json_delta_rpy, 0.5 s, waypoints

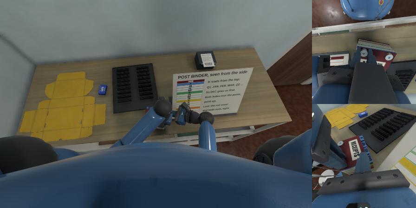R 375 -62 89, 33 81 -49, 93 -38 0, 0. L 312 -29 88, 0 0 -100, 18 98 0, 22. Base. Head 0 66. Camera 88 0 854, 41 0 -91, 0 -100 0

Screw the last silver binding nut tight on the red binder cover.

{"right": {"position": {"x": -0.4, "y": 0.4, "z": -3.8}, "rotation": {"roll": -0.5, "pitch": 0.5, "yaw": 0.1}}, "left": {"position": {"x": 1.1, "y": 0.0, "z": -0.2}, "grip": 0.34}}
